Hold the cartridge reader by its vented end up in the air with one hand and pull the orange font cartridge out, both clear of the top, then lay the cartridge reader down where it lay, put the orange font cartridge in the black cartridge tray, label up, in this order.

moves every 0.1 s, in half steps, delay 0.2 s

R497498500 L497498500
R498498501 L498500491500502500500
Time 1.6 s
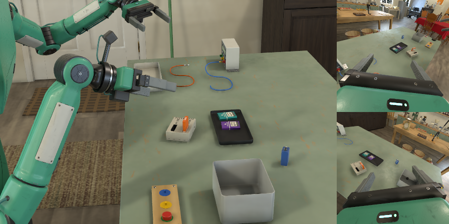C526 R492616525583540539554460426110e405669469 L487621684565532431426504433110e372649740

R498500507501500502500 L503502480503506500500
R498502514502502503500 L510508457506512501500
R498502524502502506500 L517512432507518502500
R498502534504504509500 L521518412508524504500
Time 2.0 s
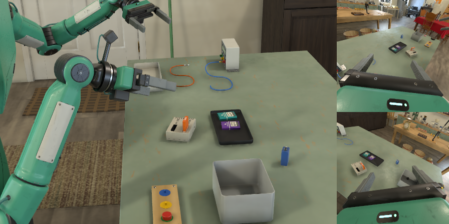C526 R492616527583541539554462425110e406669469 L488622677560534428422505438110e376649739

R497504542506504511460 L524522402511528504486
R495504554507504512460 L523524395512530503500
R497506560508506514460 L523524395511530504500
R497506562509506516480 L522526396511530504500
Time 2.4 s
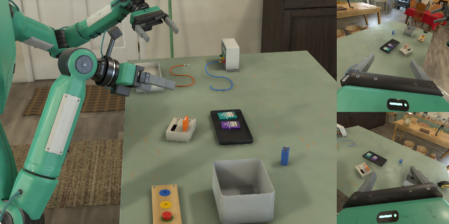C526 R492617535581545538555468422078e413667472 L493626660546540421412507453096e392651732

R498508564508506517500e562498549 L521530399511530504500
R498508564508506517500e558500554 L521530399512530503500
R498510564508506517500e553502557 L521532399512530503500
R500510563509504516500e547490539 L520536400512528503500
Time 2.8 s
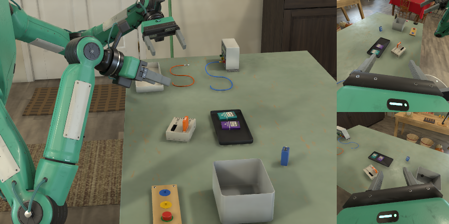C526 R492619548577552537554479418058e426666481 L498633638526548416404507474096e410651720

R503512563509504516500e544474515 L519540403511528504500
R505512559506506515500e541464501 L519542406511530504500
R507514552505506514500e535466503 L519546408512530503500
R507514545507504512500e527474502 L515554414512528503500
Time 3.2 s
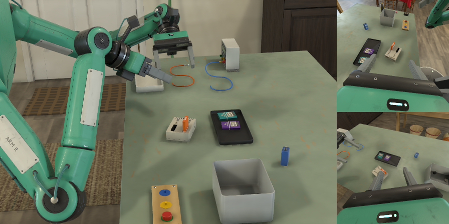C526 R494622563571560537551491415058e435661486 L503642615504556417400505499096e425649704

R508514537506502511500e520486507 L513562420511528504500
R509512528506502508500e514496515 L509564436510524503500
R510512523505502506500 L503560455510520503500
R506510515504502505500 L499546476507514502500
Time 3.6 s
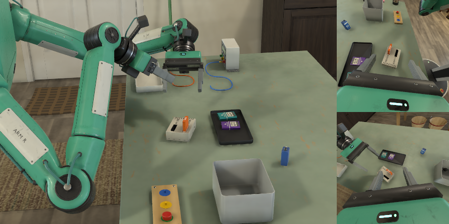C526 R496625569568563537550497413058e440658488 L506654601488562422401502516096e435646688

R504506509 L496530491504510502500
R501502504 L496516498
L497506500502502499500
hold
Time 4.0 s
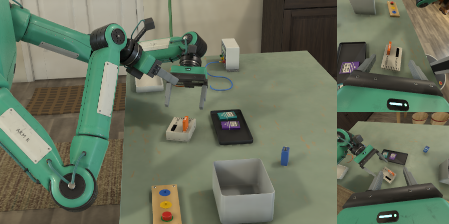C526 R497627571567564538549500413058e441659490 L506662597481564426403500524096e437646683

hold
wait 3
R497496502 L495496504
R495496504
hold
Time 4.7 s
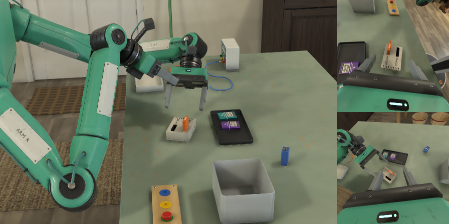C526 R497627571567564538549500413058e441659490 L506662597481564426403500524096e437646683

hold
L497498500
L498506497
L495516494500502500500
L493532488500504500500
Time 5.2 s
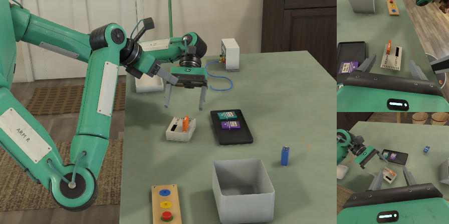C526 R497627572567564538549500413058e441659490 L506662597481564426403500524096e436646683

L491542482500504500500
L493546480
L494542485499502498500
L493536488
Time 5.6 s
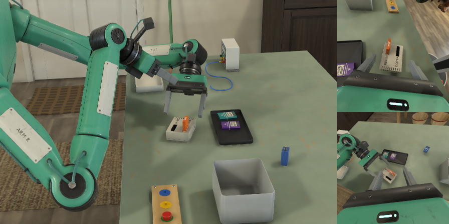C526 R497627572567564538549500413058e441659490 L505670594479564426404500527096e436649680

L496526491
L495514494
L496508498
L497504500
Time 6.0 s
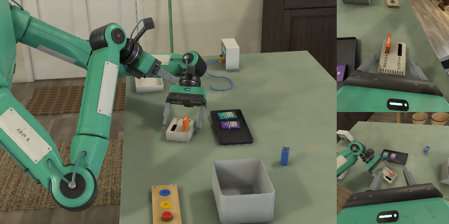C526 R497627572567564538549500413058e441659490 L504676591479564426404500527096e435651678

hold
hold
L498498501500500500460
L498498501500500500460
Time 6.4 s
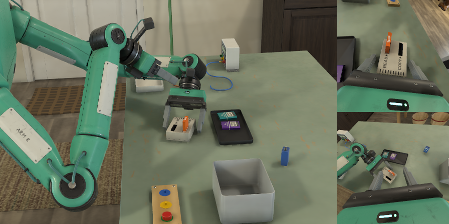C526 R497627572567564538549500413058e441659490 L504677591479564426404500527096e435652678

L498496501500500500460
L497496502500500500460
L497496502500500500490
L497488502500500500490
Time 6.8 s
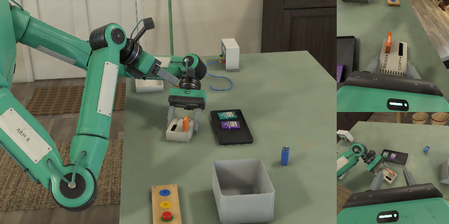C526 R497627572567564538549500413058e441659490 L504677591479564426404500527070e435651678

L497478500500498500490
L499466498500492500500
L500460497499484498500e494504509
L499458496499476498500
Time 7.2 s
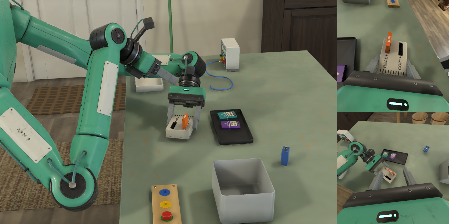C526 R497627572567564538549500413058e441659490 L504673591482565426403500524070e435651679

L498460494499470498500
L501462494498468501500
L501462492498468501500
L500462493500468500500
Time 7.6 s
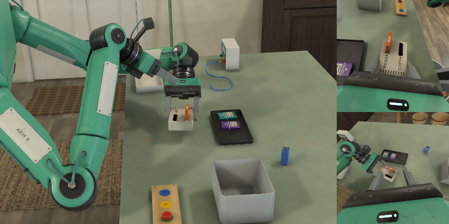C526 R497627572567564538549500413058e441659490 L505666590496564424400500505070e432653684

R498498501 L498462491499466498500
R502502503 L498464491499466498500
R508506507 L496466491500468500500
R516516511 L494464489500468500500
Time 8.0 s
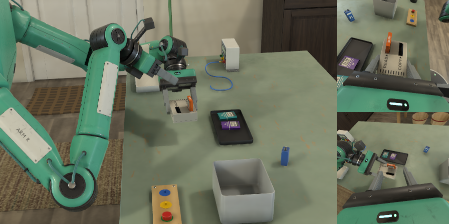C526 R498627572567564538549500413058e441659490 L505658587517564425402500478070e430653688

R524522515 L496464488499468498500
R525524516 L496468491499470498500
R521520514 L495474494500476500500
R513514510500500500500 L496480495500482500500
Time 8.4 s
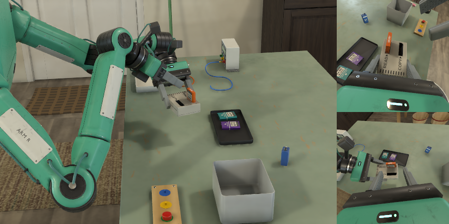C526 R503632575567564538549500413058e440660491 L504652585533564431410500457070e430653689

R508508507 L498486497500490500500
L496492498500496500500
hold
R497498502
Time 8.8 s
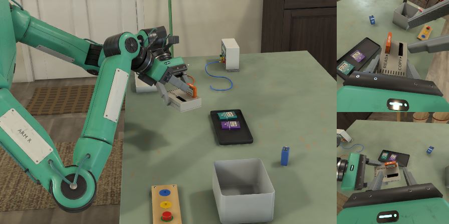C526 R504634576567564538549500413058e440661492 L504650584537564433413500451070e431653688

hold
R500500503
R503504508
R511512514
R518520521500498500500
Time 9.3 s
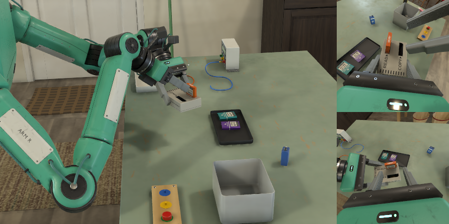C526 R505634576567564538549500413058e440661493 L504650584537565433413500451070e431653688

R525526524
R523524520
R518520517
R513512510
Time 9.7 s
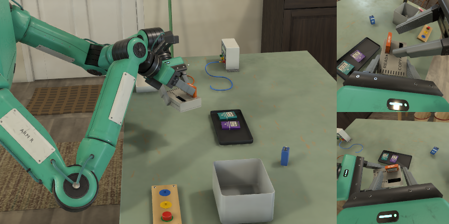C526 R510640581566564538550500413058e440663496 L504650584537565433413500451070e431653688

R508506507
hold
R498500501
R496498501500500500460
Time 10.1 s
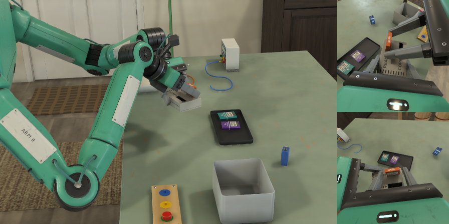C526 R512642582566564538550500413058e440663497 L504650584537564433413500451070e431653688

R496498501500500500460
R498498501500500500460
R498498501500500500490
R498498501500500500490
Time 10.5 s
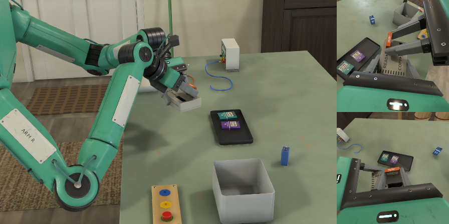C526 R512642582566564539550500413039e440663497 L504650584537565433413500451070e431653688

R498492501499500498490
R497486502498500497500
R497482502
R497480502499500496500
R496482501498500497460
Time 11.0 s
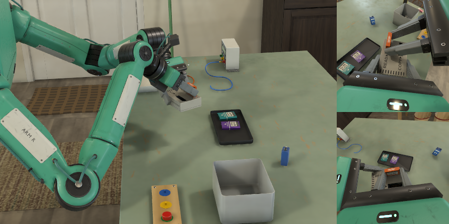C526 R512640582567564538550499413040e441663497 L504649584538564433413500451070e430653688

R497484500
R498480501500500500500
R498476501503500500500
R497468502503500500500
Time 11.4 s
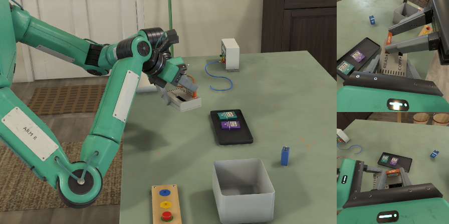C526 R512637582567564537550497413039e443661498 L504649584538564433413500451070e431653688

R496462501503500500500
R497464500
R497482500
R498492501
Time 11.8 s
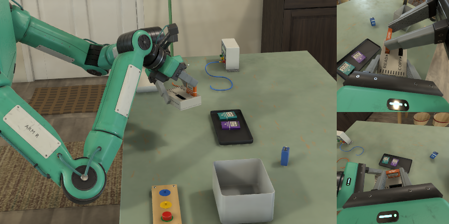C526 R512631582567564538550499413039e446658499 L504650584537564433413500451070e431653688

hold
hold
hold
hold
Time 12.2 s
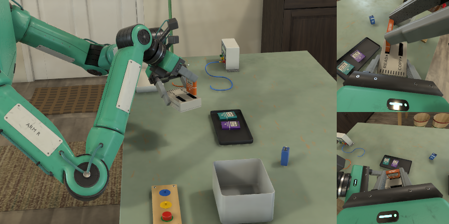C526 R512630582567564538550499413039e446658499 L504650584537565433413500451070e431653688

R497498500491490494500e500498497 L500502503500504500500
R497498500479480488500 L499508506500510500500
R498496501462464479500 L499516508499518498500
R497496502450452470500 L500522510497526500500
R497498502443444468500 L501528512498530501500
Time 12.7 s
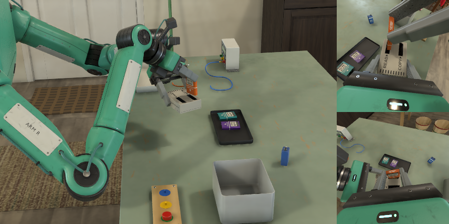C526 R512630582567564538564477426039e447655496 L504652585531564430408500460070e430653688

R497498500442444466500 L500530513500532500500
R497496500442444466500 L498530511500534500500
R497496500440444467500 L497530512500534500500
R497498502440442467500 L498530511500534500500
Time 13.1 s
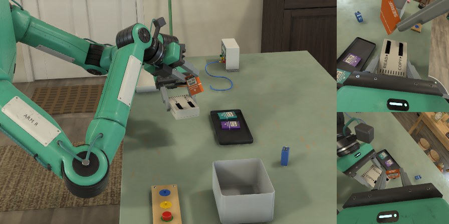C526 R512631582567563538574441467039e449644486 L505658587515564425402500479070e431652688

R498498501440444467500 L497532510500532500500
R497498502442444466500 L496532508500532500500
R497496500442444466500 L494532509500532500500
R497496500440444467500 L494528509500530500500
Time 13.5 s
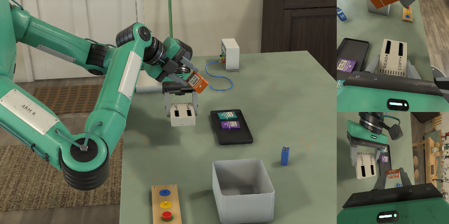C526 R512631582567564538559423525039e451634480 L505665589497564423400499503070e432651685

R497496502440444467500 L495526506500526500500
R497498502440444467500 L496522505500522500500
R497498502440444467500 L496520505500518500500
R498498501440444467500 L496522505500510500500
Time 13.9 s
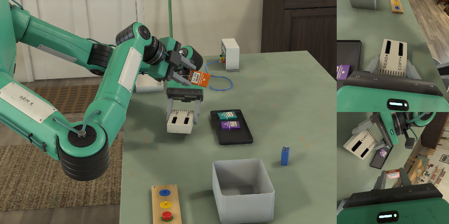C526 R512631582567564538515439578039e451625476 L504672590481564426403499525070e435650680

R497496502443446468500 L498526504
R497496502456456475500 L497520502
R496496501470470483500 L497512502500500500524
R497498500484486492500
